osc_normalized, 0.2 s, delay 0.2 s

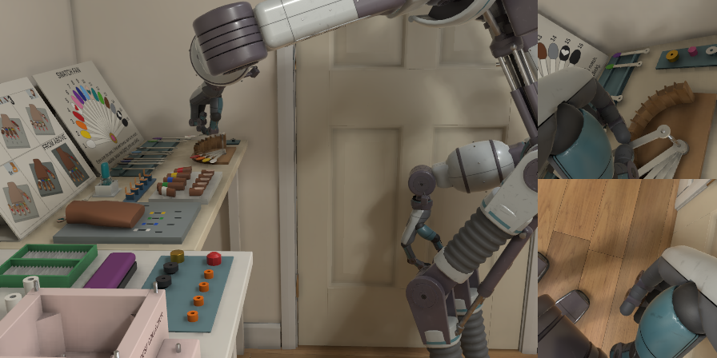R 166 -155 446, -62 -13 -77, 75 17 -63, 37, tips 21 29 153, 30 87 155, 6 87 154. L 715 228 850, 3 6 -100, -97 24 -1, 0, tips 24 -46 133, 27 -70 136, 9 -54 86. Base. Camera -383 1488 1204, 55 -79 -28, -82 -57 -2

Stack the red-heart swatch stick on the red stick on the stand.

[0.000, 0.000, 0.000, 0.000, 0.000, 0.000, 0.38, 0.000, 0.000, 0.000, 0.000, 0.000, 0.000, 0.000, 0.000, 0.000, -0.001, 0.001, -0.011, 0.000, 0.000, 0.000, 1.00, 0.000, 0.000, 0.000, 0.000, 0.000, 0.000, 0.000, 0.000, 0.000, 0.000, 0.000, 0.000]
